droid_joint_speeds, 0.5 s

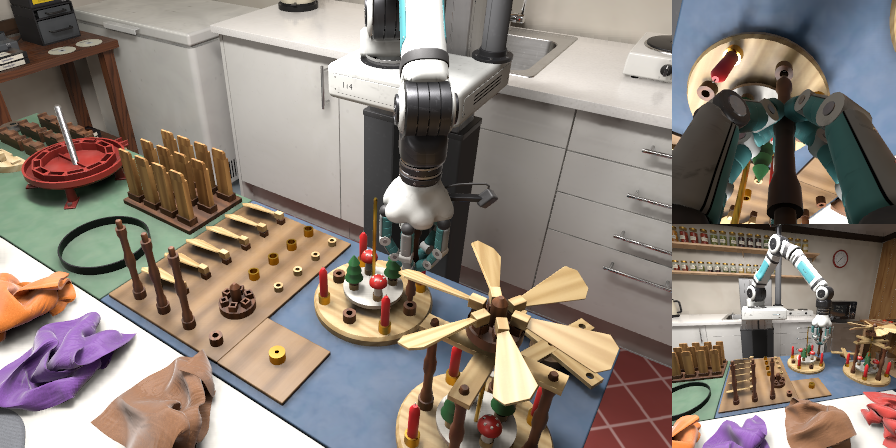R joints -35 35 100 -1 45 59, 532 315 974, -1 0 -100, 91 -41 0, 9, tips 0 -12 146, 12 -4 146, 8 10 146, -7 10 146, -12 -4 146. Torso joints 753. Base. Camera 1142 616 1509, -66 -49 -57, -58 81 -2

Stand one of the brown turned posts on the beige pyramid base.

[0.00, 0.02, 0.00, 0.00, -0.03, 0.00, 0.88, 0.000, 0.000, 0.000, 0.000, 0.000, 0.000, 0.000, 0.000, 0.000, 0.000, 0.000, 0.000, 0.000, 0.000, 0.000, 0.000, 0.000, 0.000, 0.000]
